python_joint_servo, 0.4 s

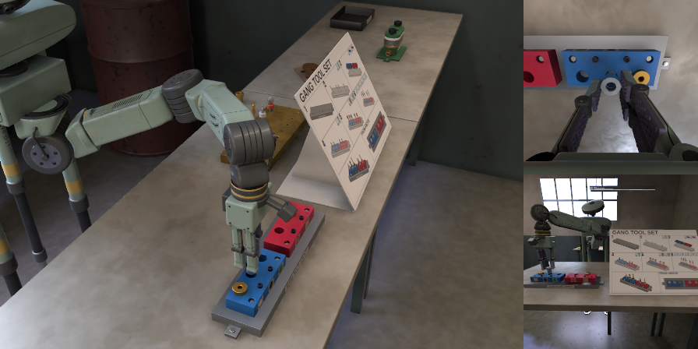R joints -27 111 85 73 71 100 -48, 801 -120 96, -1 -1 -100, -1 -100 1, 26. Torso joints 570. Base. Camera 1118 -765 767, -34 75 -56, 91 41 -1
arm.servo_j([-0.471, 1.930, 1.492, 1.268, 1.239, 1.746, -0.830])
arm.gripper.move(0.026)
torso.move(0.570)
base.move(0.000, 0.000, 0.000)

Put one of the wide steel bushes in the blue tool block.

arm.servo_j([-0.470, 1.930, 1.496, 1.273, 1.244, 1.740, -0.840])
arm.gripper.move(0.000)
